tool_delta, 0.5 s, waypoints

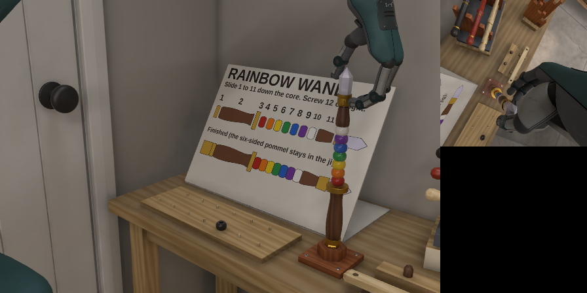R 192 133 710, -34 80 50, 44 60 -67, 40, tips 15 19 124, 24 74 125, 6 75 125. Camera 434, 0 31 95, 100 0 0

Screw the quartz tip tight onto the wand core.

R503498502500421394501t500499500i500500500m500500500
